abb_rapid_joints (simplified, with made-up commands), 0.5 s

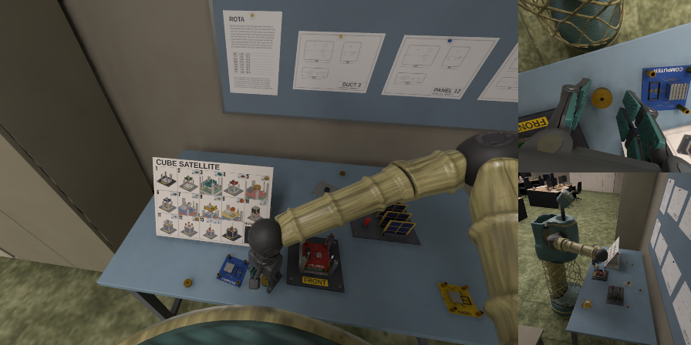R joints 95 14 64 132 77 69 -37, 393 89 50, 0 0 -100, 39 92 0, 52. Torso joints 710. Base. Camera 129 24 744, 70 22 -68, 30 -95 0
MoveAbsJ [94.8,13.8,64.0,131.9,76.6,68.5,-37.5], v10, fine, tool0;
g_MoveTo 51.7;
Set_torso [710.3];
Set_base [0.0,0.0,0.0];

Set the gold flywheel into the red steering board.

MoveAbsJ [92.4,13.3,61.9,130.8,73.1,67.9,-36.9], v60, fine, tool0;
g_MoveTo 50.1;
